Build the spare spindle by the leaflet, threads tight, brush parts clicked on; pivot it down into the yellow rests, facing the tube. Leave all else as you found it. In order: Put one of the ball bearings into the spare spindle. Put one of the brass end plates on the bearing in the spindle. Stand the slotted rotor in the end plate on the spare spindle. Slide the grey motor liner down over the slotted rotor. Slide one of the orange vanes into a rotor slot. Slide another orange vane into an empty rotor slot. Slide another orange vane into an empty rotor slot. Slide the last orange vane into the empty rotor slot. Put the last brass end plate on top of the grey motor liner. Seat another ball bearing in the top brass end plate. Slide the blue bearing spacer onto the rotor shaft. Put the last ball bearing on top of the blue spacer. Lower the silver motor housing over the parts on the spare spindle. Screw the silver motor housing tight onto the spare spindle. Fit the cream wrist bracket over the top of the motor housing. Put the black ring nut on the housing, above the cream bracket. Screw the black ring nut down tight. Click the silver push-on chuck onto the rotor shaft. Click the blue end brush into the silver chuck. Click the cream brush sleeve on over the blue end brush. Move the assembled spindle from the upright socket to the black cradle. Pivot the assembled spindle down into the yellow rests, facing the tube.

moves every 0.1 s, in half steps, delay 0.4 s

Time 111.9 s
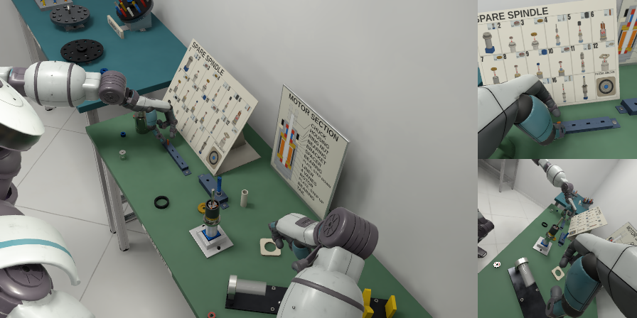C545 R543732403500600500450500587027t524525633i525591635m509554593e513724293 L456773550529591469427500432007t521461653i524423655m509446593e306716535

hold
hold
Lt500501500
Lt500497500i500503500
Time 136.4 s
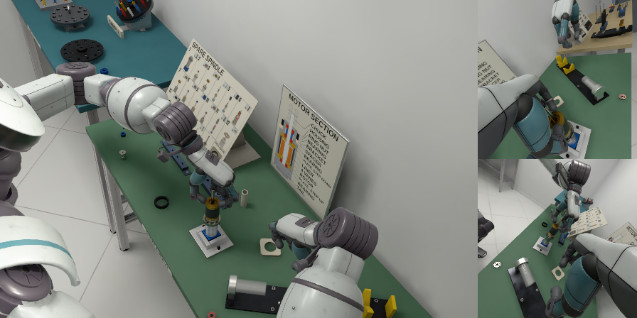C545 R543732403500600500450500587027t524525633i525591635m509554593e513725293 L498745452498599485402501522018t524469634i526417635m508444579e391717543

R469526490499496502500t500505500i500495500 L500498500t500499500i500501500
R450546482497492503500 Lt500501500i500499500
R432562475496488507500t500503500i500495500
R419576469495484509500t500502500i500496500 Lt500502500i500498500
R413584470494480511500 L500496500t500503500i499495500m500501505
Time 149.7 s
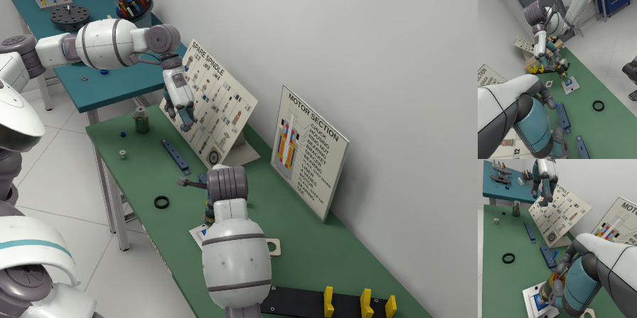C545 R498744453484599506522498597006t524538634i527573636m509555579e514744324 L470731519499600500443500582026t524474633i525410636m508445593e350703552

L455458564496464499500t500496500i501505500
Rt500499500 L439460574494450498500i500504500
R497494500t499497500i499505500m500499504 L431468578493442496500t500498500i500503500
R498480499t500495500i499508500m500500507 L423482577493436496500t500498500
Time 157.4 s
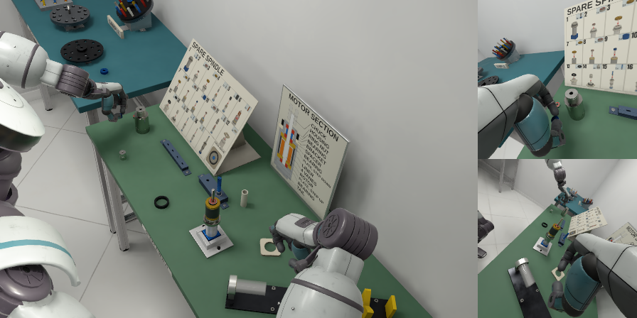C545 R543732403500600501450499587012t524535633i526581635m509555593e513725293 L415763564524597496472503404002t525460633i527428636m509446582e287669530

L562434422497534500500
L570440412497538500500
L575446406498542499500
L578454403498542499500
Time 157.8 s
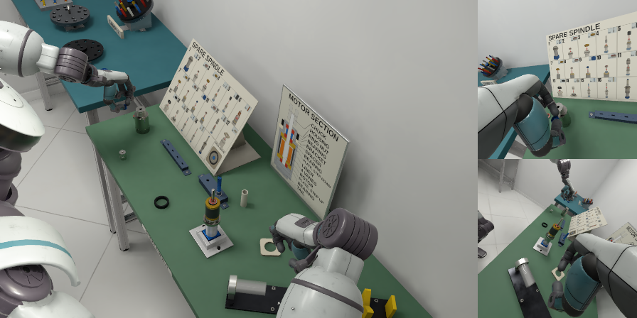C545 R543732402500600501450499587012t524535633i526581635m509555593e513725293 L423746554523597492455503411002t525460633i527428636m509445579e285666528

L579458402497542500500
L581464399497544500500
L581470399498546499500
L581474399498544499500e614558545
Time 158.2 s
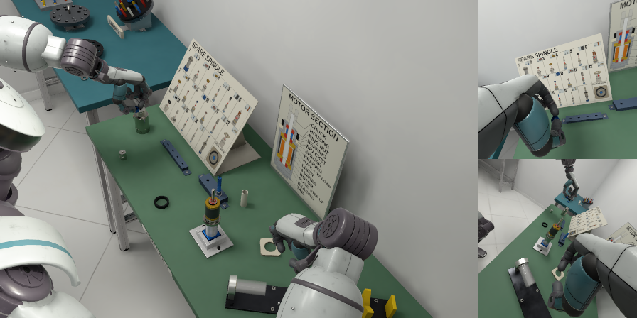C545 R543732402500600500450499587012t524535633i526581635m509555593e513725293 L438733534519597486431503428002t525460633i527428636m509445579e292671533

L583476397498544499500e623554542
L582478394498544499500e634552536
L582484394497542500500e643550528
L583486397497540500500e647544517
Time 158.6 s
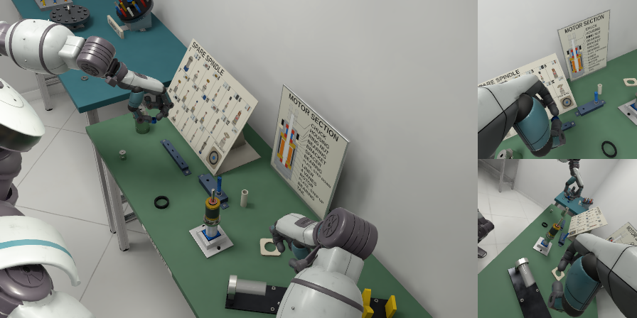C545 R543732403500600500450500587012t524535633i526581635m509555593e513725293 L454726513513597480412502453002t525460633i527428636m509445579e310684544

L581492396498538499500e651540506
L582494394498536499500e650538497
L580500394498532499500e645534488
L575504403498528499500e630526481
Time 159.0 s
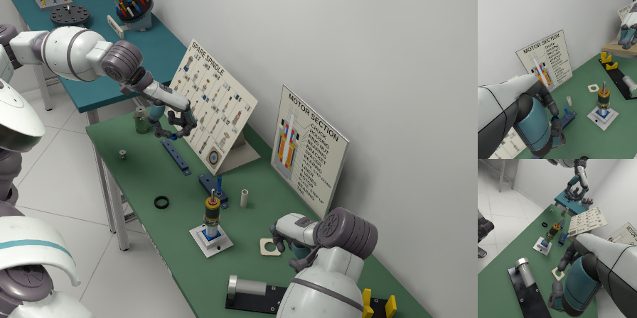C545 R543732403500600500450500587012t524535633i526581635m509555593e513725293 L472722490506597476401502483002t525460633i527428636m509445579e338695552

L566510414498524499500e613522477
L552516431498518499500
L538522448500512497500
L521524471
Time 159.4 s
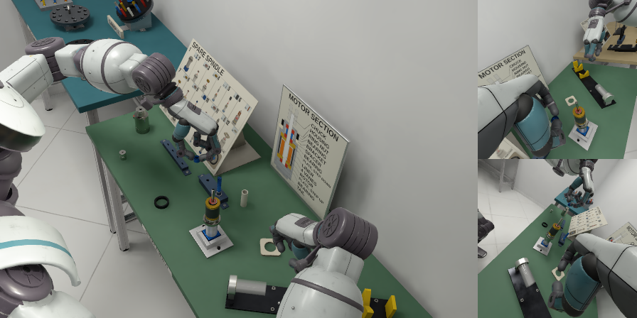C545 R543732403500600500450500587012t524535633i526581635m509555593e513725293 L490721465498597475401501512002t525460633i527428636m509445579e378704550

L507524488
L501516498
hold
hold
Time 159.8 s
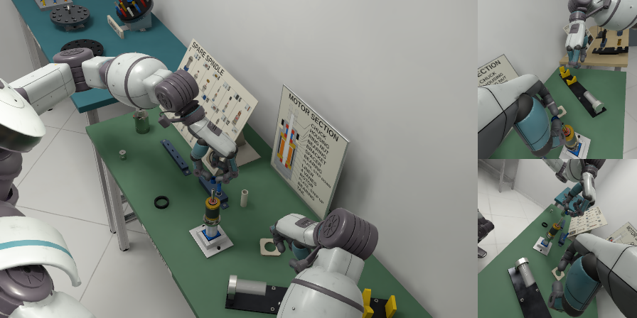C545 R543732402500600500450499587012t524535633i526581635m509555593e513725293 L499725453496597475402502522002t525460633i527428636m509445579e392708546

hold
L498500496502500501500
L495502493503500500500
L495502493503500500500
L495502496503500500500
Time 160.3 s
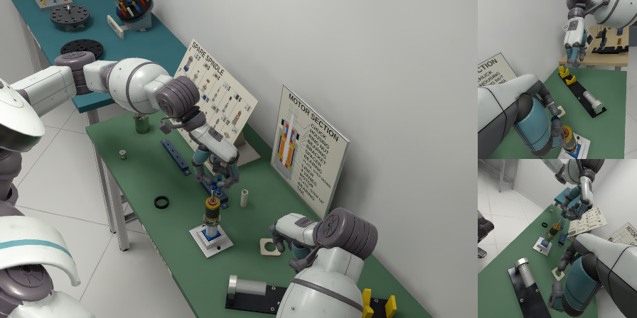C545 R543732403500600501450499587012t524535633i526581635m509555593e513725293 L499727453497597475402503521002t525460633i527428636m509445579e392710546

hold
hold
hold
L500502503
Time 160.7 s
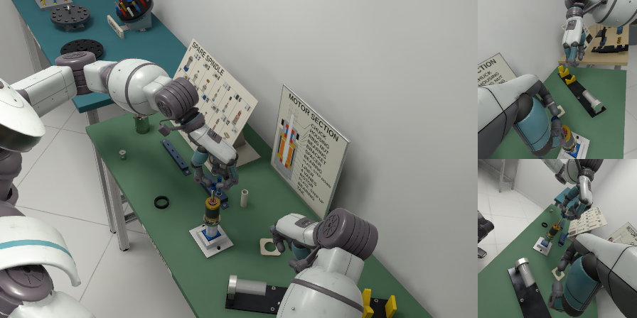C545 R543732403500600501450499587012t524535633i526581635m509555593e513725293 L499728452497597476402502521002t525460633i527428636m509445579e393709546

L500506503
L499508502
L500508500
L500506500
L500504500
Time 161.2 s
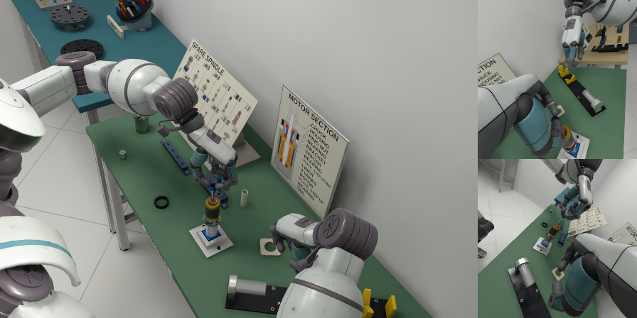C545 R543732403500600501450499587012t524535633i526581635m509555593e513725293 L498728452497597477402502521002t525460633i527428636m509445579e393709546

L500504500
L500508500
L500512500
L500512500
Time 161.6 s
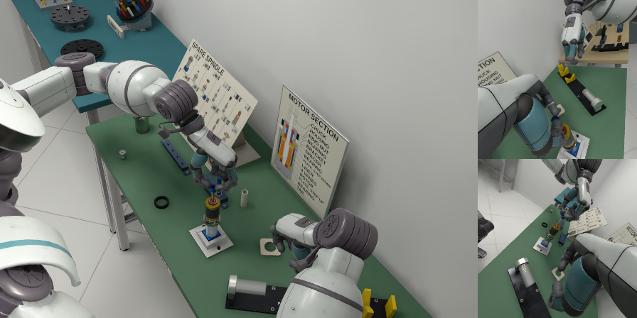C545 R543732403500600501450499587012t524535633i526581635m509555593e513725293 L498729452497597477402502521002t525460633i527428636m509445579e392710545

L500512500
L500512500
L500512500
L500510500
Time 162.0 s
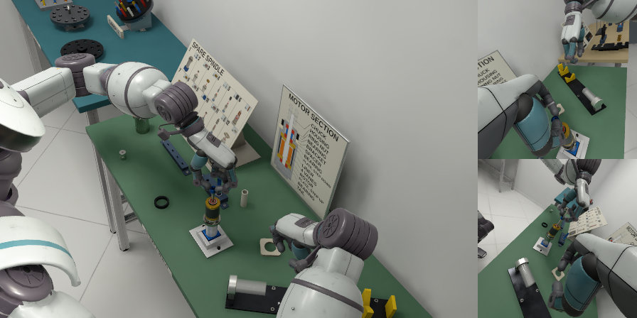C545 R543732403500600501450499587012t524535633i526581635m509555593e513725293 L498731452497597477402502522002t525460633i527428636m509445579e392711545

L500510500
L500512500
L500512500
L499512502
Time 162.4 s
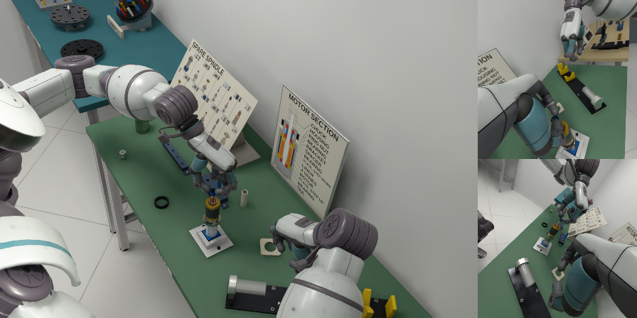C545 R543732403500600501450499587012t524535633i526581635m509555593e513725293 L498733452497597477402502522002t525460633i527428636m509445579e391712545

L499512502e496498502
L500512500
L500510500
L500510500
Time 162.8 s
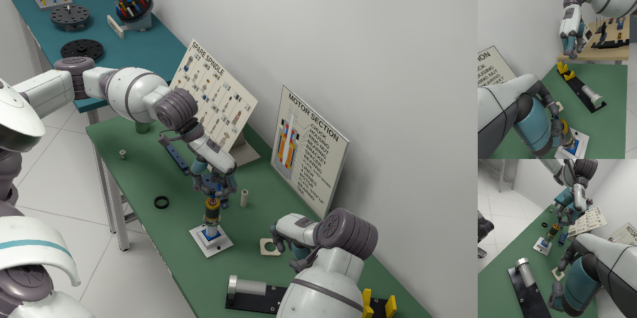C545 R543732403500600501450499587012t524535633i526581635m509555593e513725293 L498736452497597477402502522002t525460633i527428636m509445579e390714545

L500510500
L500510500
L500508500
L500508500
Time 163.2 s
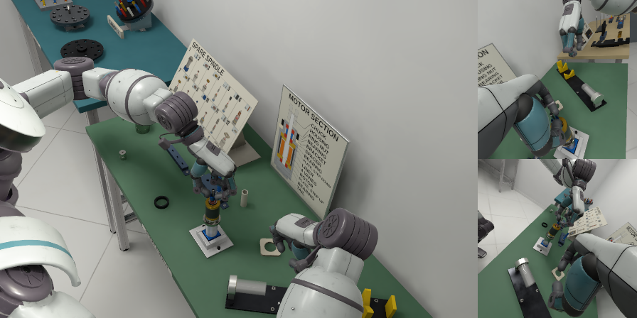C545 R543732403500600501450499587012t524535633i526581635m509555593e513725293 L498738452497597477402502522002t525460633i527428636m509445579e390714545

L500506500
L500504500
L500500500
hold
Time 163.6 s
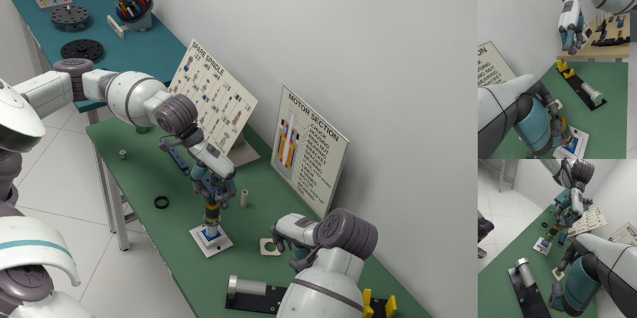C545 R543732403500600501450499587012t524535633i526581635m509555593e513725293 L498740452497597477402502522002t525460633i527428636m509445579e389715545

hold
hold
hold
hold
Lt500496499i501505498m500499500
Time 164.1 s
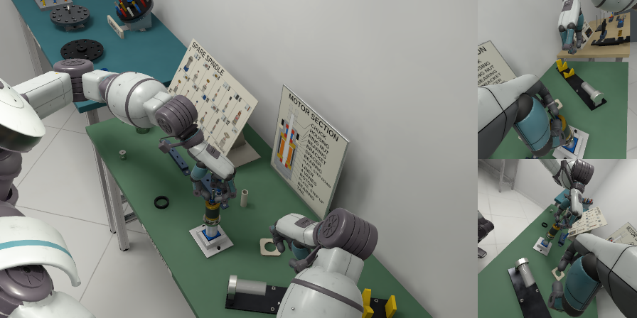C545 R543732403500600501450499587012t524535633i526581635m509555593e513725293 L498741452497597477402502521002t525460633i527428636m509445579e389715545

Lt500499499i500502499m500499500
Lt500501500i500499500m500501500
Lm500501500
Lt500501500i500498500
Lt500502500i500498500
Lt500504500i499494500m500500505
Lt500507500i499492499m500500507
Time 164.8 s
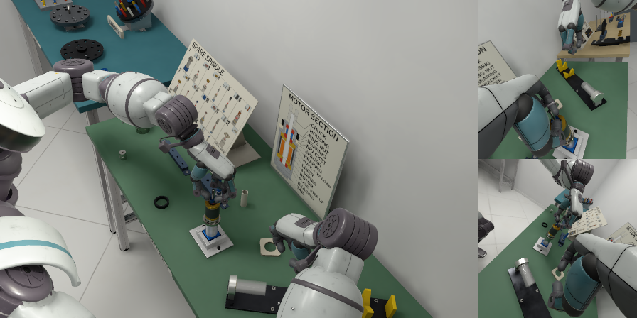C545 R543732403500600501450499587012t524535633i526581635m509555593e513725293 L498741452497597477402502521003t524460633i527428636m509444579e389715545

Lt500507500i499491499m500499509
Lt500504500i499494500m500500508
Lt500501500m500500507
hold
hold
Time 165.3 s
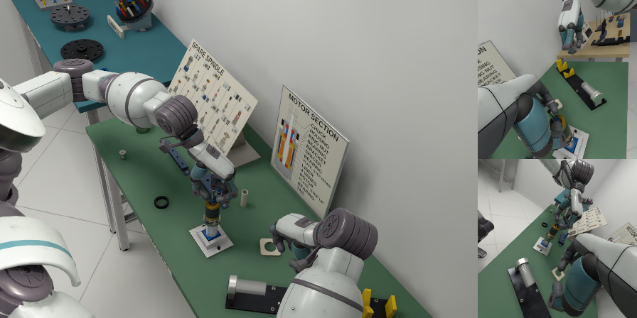C545 R543732403500600501450499587012t524535633i526581635m509555593e513725293 L498741452497597477402502521012t524466633i526421635m509446584e389715545

L500498500
hold
L500498500
L500496500
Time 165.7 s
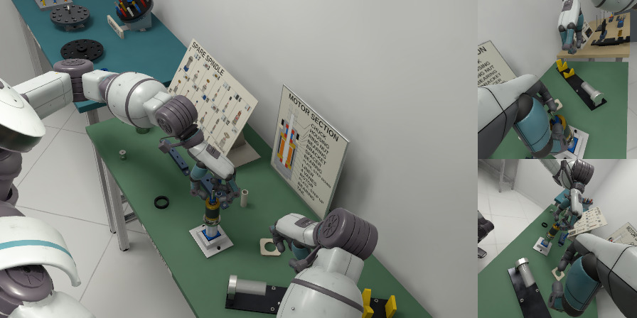C545 R543732403500600501450499587012t524535633i526581635m509555593e513725293 L498741452497597477402502521016t524468633i526417635m509445592e389715545

L500480500
L500462500
L499442502
L496434507
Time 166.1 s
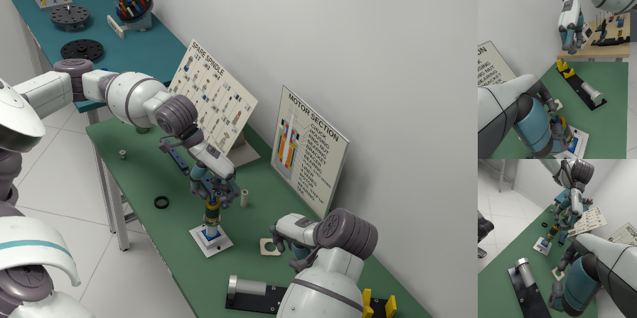C545 R543732403500600501450499587012t524535633i526581635m509555593e513725293 L498740452497597477402502521016t524468633i526416635m509445593e389715545

L485438527500498500500
L472448550500496500500
L455460577500494500500e421464526
L442468595499492502500e393464529
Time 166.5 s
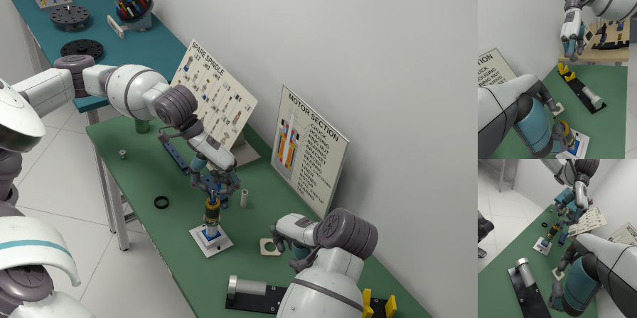C545 R543732403500600501450499587012t524535633i526581635m509555593e513725293 L498731453497597477402502521016t524468633i526416635m509445593e391712545

L435480607499492502500e374472523
L432490613500490500500e366476514
L432498613500488500500e366472506
L432504613500488503500e368468500
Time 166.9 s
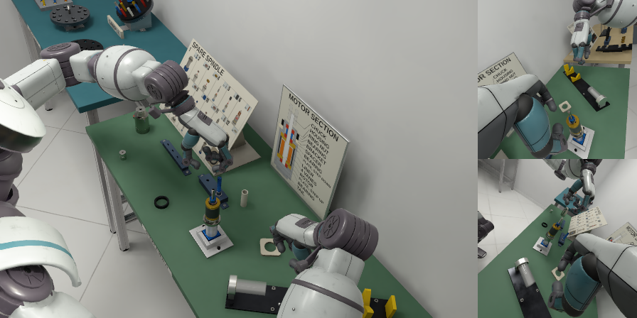C545 R543732402500600501450499587012t524535633i526581635m509555593e513725293 L491721465498597477402503518016t524468633i526416635m509445593e382705549

L432510613500488503500e371466492
L433514613500486500500
L433518613500486500500
L431520612502486501500
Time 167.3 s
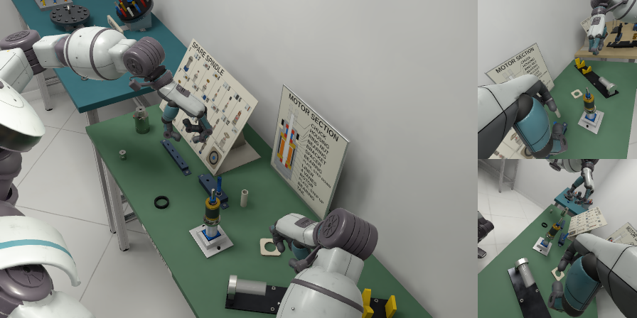C545 R543732403500600501450499587012t524535633i526581635m509555593e513725293 L477719489501597477401503510016t524468633i526416635m509445593e354699553

L432526610500486503500
L435530610499484502500
L435534610500484500500
L434538609502486501500
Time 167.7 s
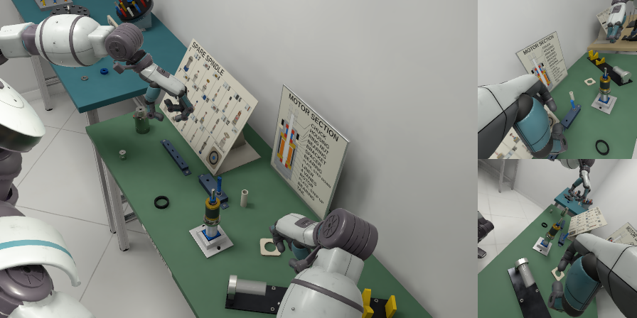C545 R543732403500600501450499587012t524535633i526581635m509555593e513725293 L462722513503597477400503500016t524468633i526416635m509445593e327691549

L435544607502486501500
L436550605500486500500
L437556601500486500500
L438560600502486501500
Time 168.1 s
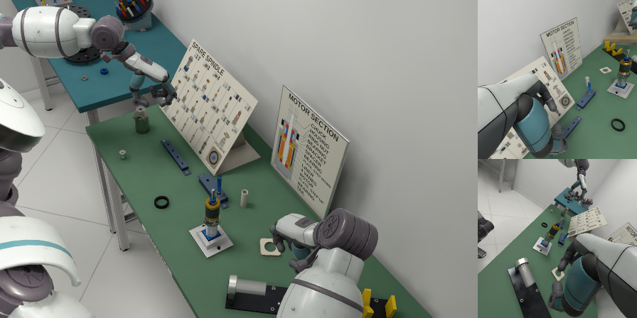C545 R543732403500600501450499587012t524535633i526581635m509555593e513725293 L448729537505597476401502489016t524468633i526416635m509445593e307682543

L442568595502488501500e481492489
L446574590503488500500e489502494
L453580578501488498500
L458584566500490500500
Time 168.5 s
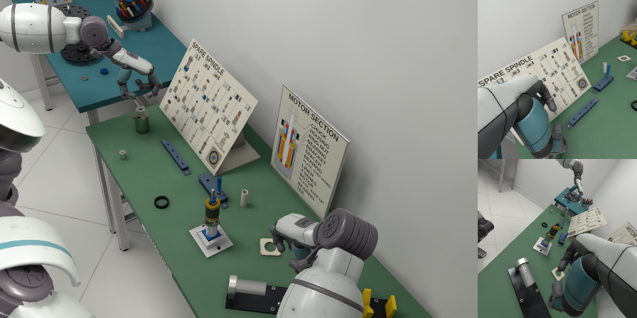C545 R543732403500600501450499587012t524535633i526581635m509555593e513725293 L435740559507597476402502479016t524468633i526416635m509445593e297675537

L467588553502492501500
L474588541502494501500
L481580529502496501500
L489572517
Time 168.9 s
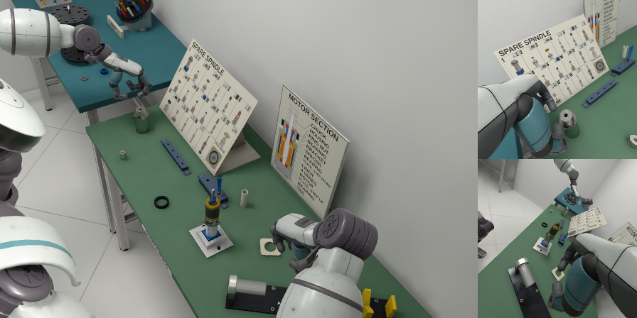C545 R543732403500600501450499587012t524535633i526581635m509555593e513725293 L424756577510597477404502471016t524468633i526416635m509445593e295674536

L495554506
L496536502
L500516500
hold
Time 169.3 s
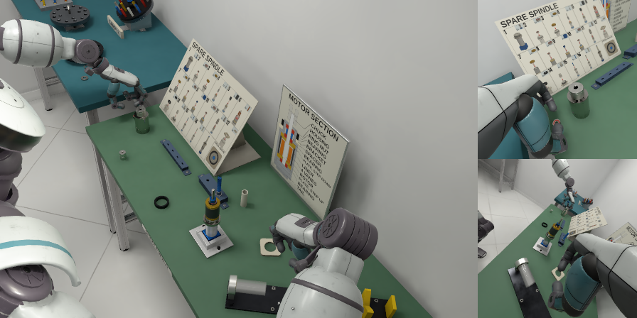C545 R543732403500600501450499587012t524535633i526581635m509555593e513725293 L419774585510597477405502467016t524468633i526416635m509445593e298678538

L500500500
hold
hold
L503502503
